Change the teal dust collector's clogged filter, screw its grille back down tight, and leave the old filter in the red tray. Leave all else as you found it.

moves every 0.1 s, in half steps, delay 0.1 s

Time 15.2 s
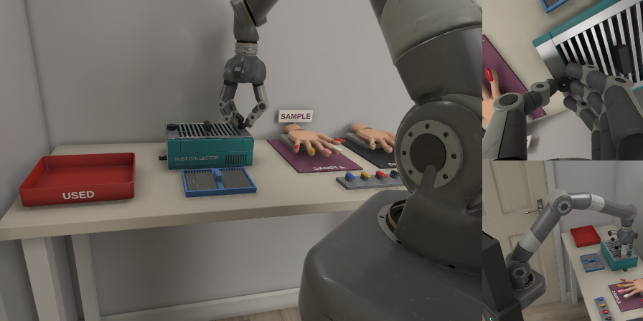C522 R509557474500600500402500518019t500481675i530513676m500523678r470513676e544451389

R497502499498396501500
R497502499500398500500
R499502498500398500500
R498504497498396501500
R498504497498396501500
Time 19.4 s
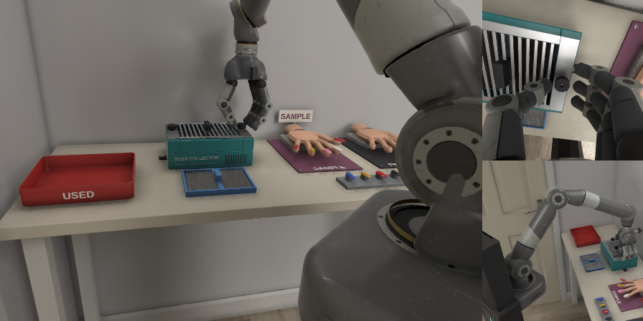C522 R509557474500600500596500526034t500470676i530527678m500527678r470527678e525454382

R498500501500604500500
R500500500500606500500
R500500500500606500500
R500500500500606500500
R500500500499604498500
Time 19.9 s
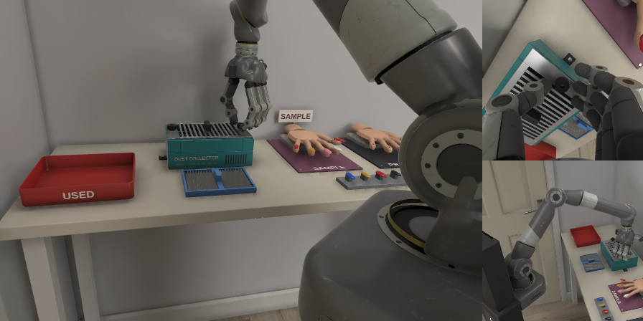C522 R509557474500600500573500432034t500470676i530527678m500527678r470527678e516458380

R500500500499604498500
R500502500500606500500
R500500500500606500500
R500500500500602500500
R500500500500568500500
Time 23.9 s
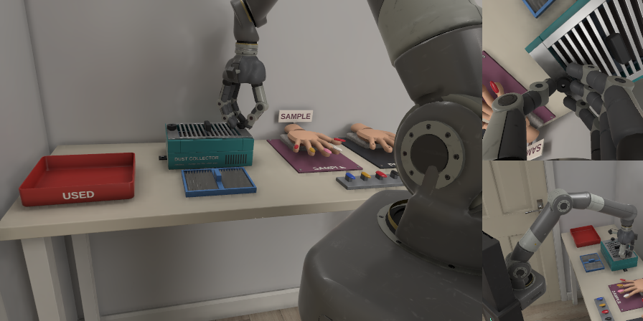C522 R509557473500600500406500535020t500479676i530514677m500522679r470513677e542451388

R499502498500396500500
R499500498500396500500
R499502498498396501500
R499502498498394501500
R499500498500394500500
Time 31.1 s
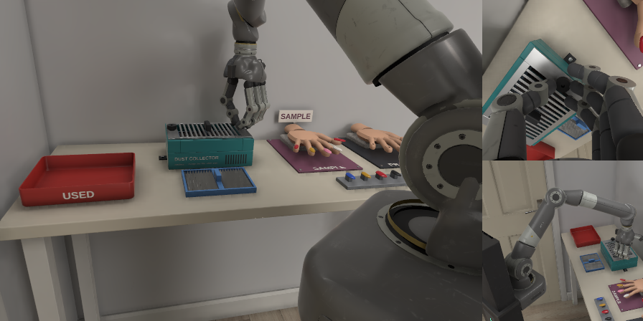C522 R508557474501600500586500449021t500478675i530515676m500522678r470515676e515459379

R501500497498396501500
R502500499498394501500
R502500499500394500500
R503500498500396500500
R502500499500396500500
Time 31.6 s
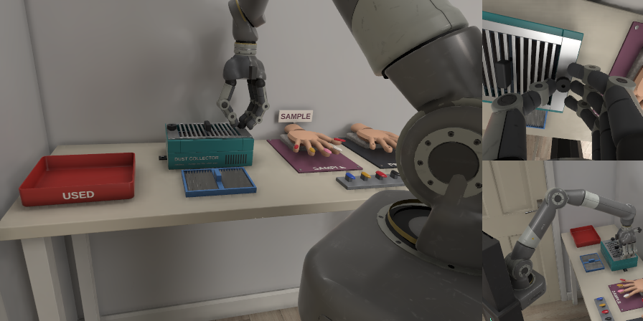C522 R508557474500600500589500546021t500479675i530515676m500522679r470515676e524454382

R502500499500396500500
R502500499500396500500
R502500499498396501500m500488496
R502500499498396501500
R500500500500396500500
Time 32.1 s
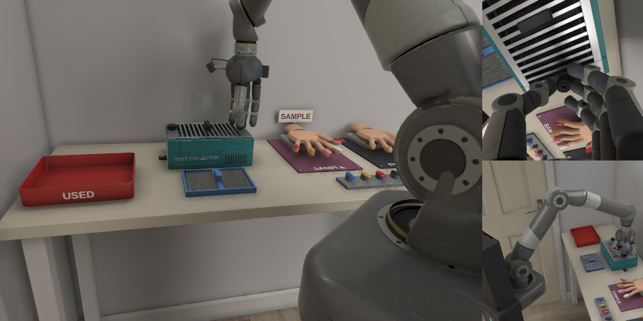C522 R508557473500600500509500600021t500479675i530515676m500523679r470515676e533452384

R500500500500396500500
R500500500500396500500
R500500500498396501500
R498500501498394501500
R498500501500396500500
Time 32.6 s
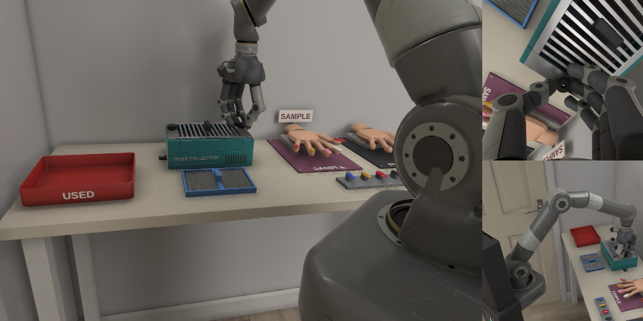C522 R509557473500600500420500561020t500479675i530515676m500522679r470515676e540451387

R497500499500396500500
R497500499500396500500
R497500499500396500500
R499500498500396500500
R498502497498396501500
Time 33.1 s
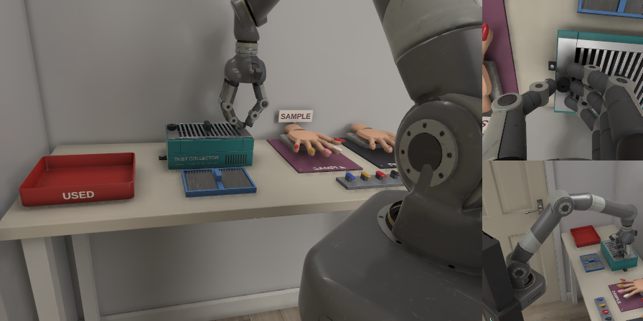C522 R509557474500600500406500465020t500479675i530515676m500522678r470515676e546451390

R498502497498396501500
R498500497500398500500
R498500497500406500500
R498502497498414501500
R498500497498434501500e523506513
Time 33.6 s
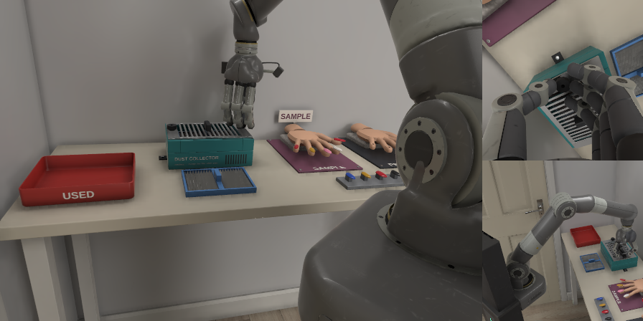C522 R508557474500600500476500403020t500478676i530515676m500522678r470515676e552452392

R499500496500468500500
hold
hold
hold
R500500500500500500500
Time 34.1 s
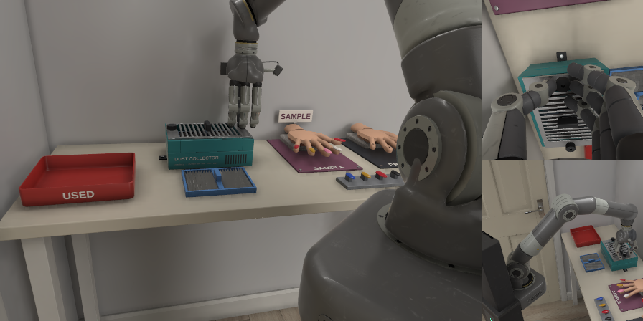C522 R508557474500600500507500400020t500478676i530515676m500522678r470515676e556453394

hold
hold
hold
R501500497500504500500t500506498m500492498
R499502496497510499500t500501500m500498500
R499502496497526499500t500499500i500501500m500501500r500501500
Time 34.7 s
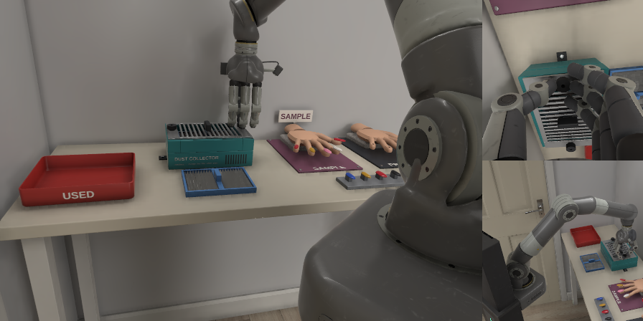C522 R508557474500600500506500400021t500478676i530515676m500522678r470515676e555453394

R499502496500544500500t500498500i500503500m500503500r500503500
R501502497500570500500t500498499i500504500m500504499r500504500
R502502499499594498500t500496500i500507501m500505500r500508501
R500500500500604500500t500496499i500507501r500508501
R499498498500606500500t500496500i500507501m500502500r500507501
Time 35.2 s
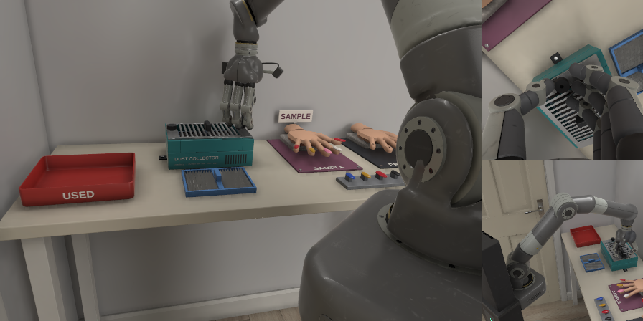C522 R508557473500600499446500416030t500473676i530520676m500526678r470520677e551452392

R500498500500606500500t500498500i500505501r500505501
R501500502500604500500i500503501
R500500500500604500500
R500500500500606500500
R500500500500606500500
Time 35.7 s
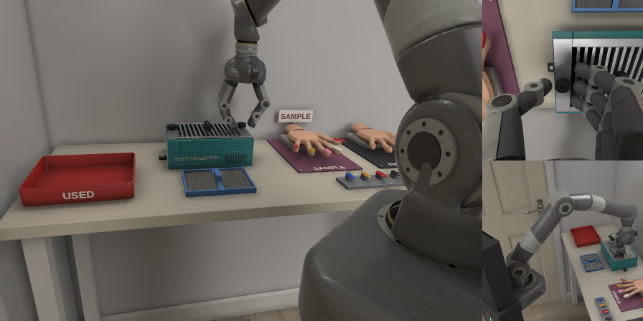C522 R508557473499600500400499492033t500471676i530526678m500527678r470526678e546451390

R500500500499604498500
R499500498499604498500
R499500498500604500500
R502500499502604499500
R502500499502606499500
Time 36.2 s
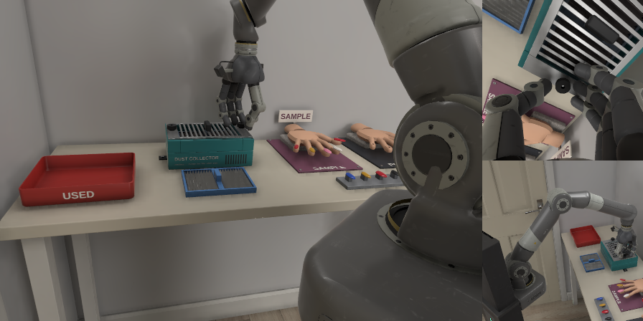C522 R508557473499600500441500581033t500471676i530526678m500527678r470526678e539451387

R500500500500606500500
R500500500500604500500
R500500500500604500500
R497500499500606500500
R498500501500606500500
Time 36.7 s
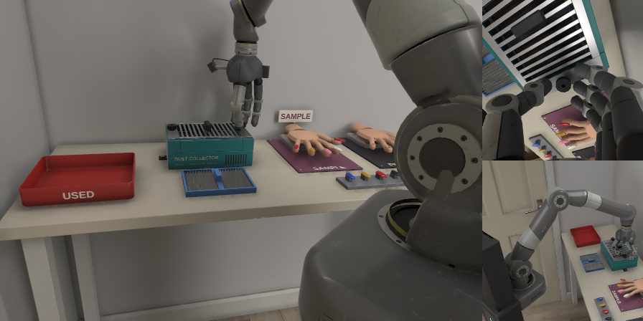C522 R508557473500600500547500588033t500471676i530526678m500527678r470526678e530452384

R500500500500604500500
R500500500500604500500
R500500500500604500500
R500500500502604499500
R500500500501604497500
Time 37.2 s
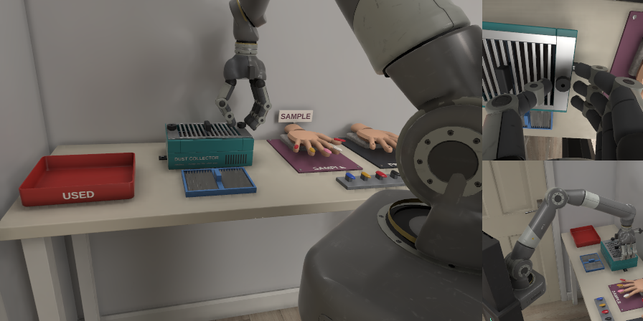C522 R508557473500600500599500516034t500471676i530526678m500527678r470526678e524454382

R500500500500606500500
R500500500500606500500
R500500500500604500500
R498500501500604500500
R500500500500604500500
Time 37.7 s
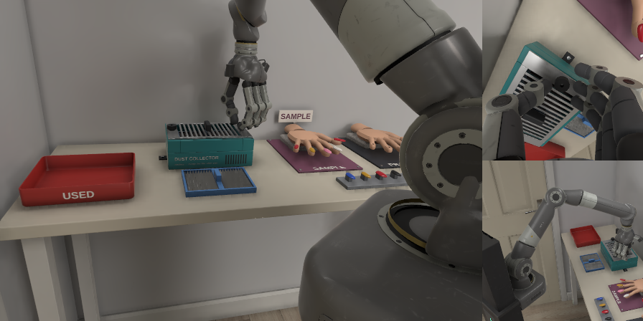C522 R508557473500600500566500425034t500471676i530526678m500527678r470526678e514459379

R500500500500604500500
R500500500499606498500
R500502500499598498500e471526496
R500502500500558500500
R502498499500518500500
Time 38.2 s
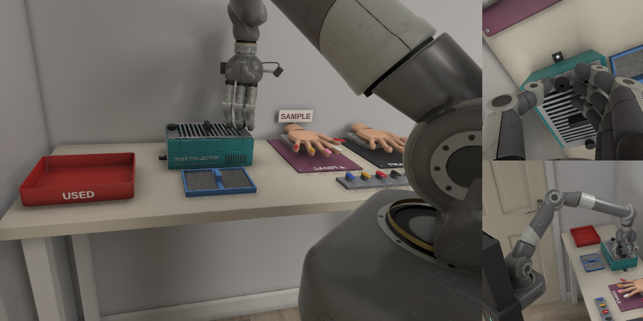C522 R508557473500600500467500405034t500471676i530526678m500527678r470526678e504467377

R500498500500502500500
R500500500
Rt500504500i500496500m500496500r500497500
R500500500500498500500t500511500i500490500m500489500r500490500e494504499
R500500500501496502500t500503500i500499500m500498500r500499500e492508498
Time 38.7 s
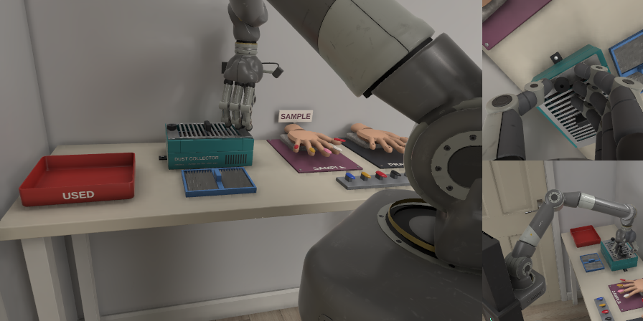C522 R508557473500600500464500407030t500472676i530525678m500526678r470525678e504467377

R500502500501494502500t500502500i500498500m500498500r500498500e491510497
R500502500500494500500t500499500i500495500m500499500r500496500e490510500
R500500500500494500500i500495500m500499500r500496500
R500500500500490500500i500495500r500496500
R500500500500472500500t500503499i500501500m500498499r500501500
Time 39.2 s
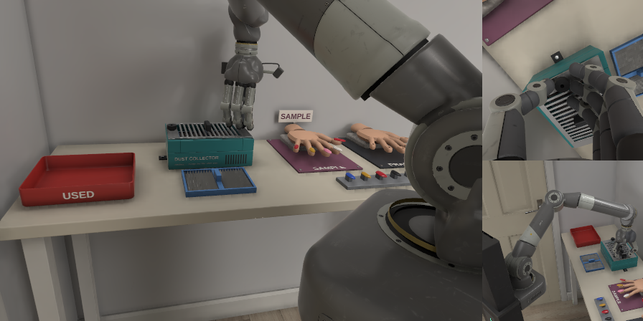C522 R508557473500600500470500405024t500475676i530518678m500522678r470519678e501469377

R500500500500450500500t500507498i500499499m500496499r500499499e525478505
R500500500500428500500t500510497i500498499m500495499r500498499
R500498500500408500500t500510497i500497499m500494499r500497499
R500500500500400500500i500497499m500493498r500497499
R502500499500400500500t500509497
